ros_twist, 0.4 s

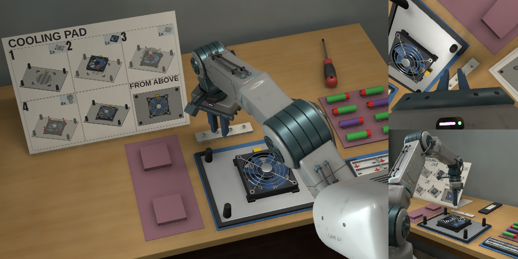R 571 362 73, -5 -12 -99, 46 88 -13, 20. Base. Camera -353 355 1181, 64 5 -77, 7 -100 -1

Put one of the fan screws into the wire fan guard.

twist: {linear: {x: 0.051, y: 0.076, z: -0.027}, angular: {x: 0.10, y: 0.05, z: 1.83}}
gripper: {position: 0.020}
cmd_vel: {linear: {x: 0.000, y: 0.000}, angular: {z: 0.000}}
